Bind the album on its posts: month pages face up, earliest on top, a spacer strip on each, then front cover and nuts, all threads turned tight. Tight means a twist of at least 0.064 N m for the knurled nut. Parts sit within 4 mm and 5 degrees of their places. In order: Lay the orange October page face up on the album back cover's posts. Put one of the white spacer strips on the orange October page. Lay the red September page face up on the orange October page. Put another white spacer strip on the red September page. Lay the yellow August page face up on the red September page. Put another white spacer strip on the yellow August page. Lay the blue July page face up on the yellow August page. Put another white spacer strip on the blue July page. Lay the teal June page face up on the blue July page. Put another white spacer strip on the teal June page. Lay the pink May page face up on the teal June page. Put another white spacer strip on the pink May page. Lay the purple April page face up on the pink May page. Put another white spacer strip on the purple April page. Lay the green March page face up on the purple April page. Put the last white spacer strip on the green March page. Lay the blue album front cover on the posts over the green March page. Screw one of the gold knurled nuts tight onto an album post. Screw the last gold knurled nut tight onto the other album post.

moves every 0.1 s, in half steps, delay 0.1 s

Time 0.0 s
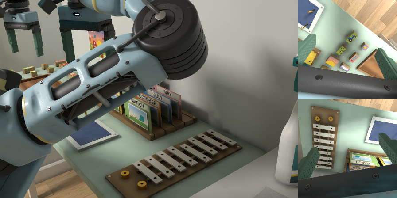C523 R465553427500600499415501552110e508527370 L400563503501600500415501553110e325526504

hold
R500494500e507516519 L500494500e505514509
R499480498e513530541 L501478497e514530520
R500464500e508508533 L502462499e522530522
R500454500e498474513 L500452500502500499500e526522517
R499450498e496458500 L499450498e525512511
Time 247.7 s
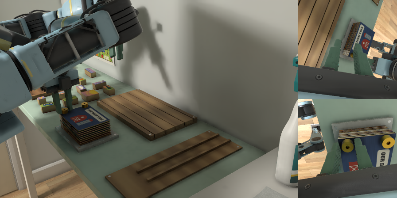C523 R428608485500600500566500575027e482531433 L470572513507577436438453437023e393552553

R500500500499382498500
R500500500499384498500
R500500500500384500500
R502500499500382500500e503508498
R502500499500382500500
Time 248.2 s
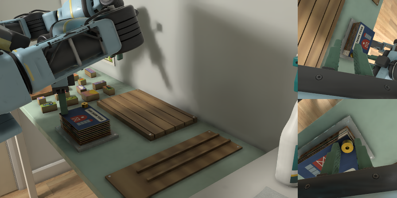C523 R428608485500600500452500588027e483536433 L471573514507577436438453437023e393552553

R500500500500384500500
R500500500502384499500
R500500500502384499500
R500500500499392498500e498506504
R498500501499434498500
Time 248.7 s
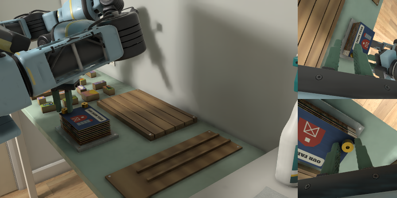C523 R428608484500600500400500507027e484539433 L471572513507577436438453437023e393552553

R498500501500476500500
hold
hold
R500500500500502500496
hold
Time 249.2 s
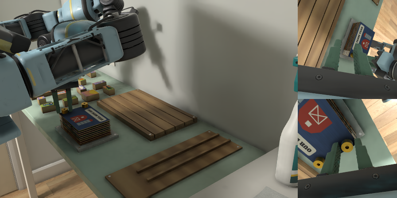C523 R428608485500600500403500477027e484539433 L471572513507577436438453437023e393552553

hold
R502500499500500500496
hold
R500500500500500500496
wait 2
R500500500500508500500
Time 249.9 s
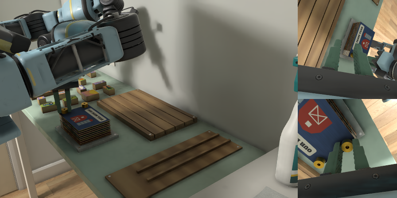C523 R428608485500600500403500478020e484539433 L470572513507577436438453437023e393552553

R500500500500548500500
R500500500500590500500
R500500500500608500500e497484502
R500502500501612502500
R500502500501614502500
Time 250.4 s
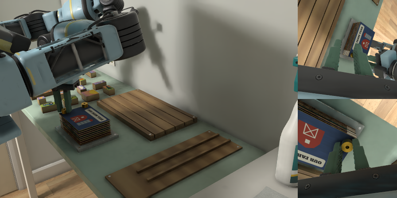C523 R428608485500600500410500544020e483537433 L471572513507577436438453437023e393552553

R500500500498612501500e499488498
R500500500498612501500
R500500500501612502500
R500500500501614502500e497488499
R500500500500614500500
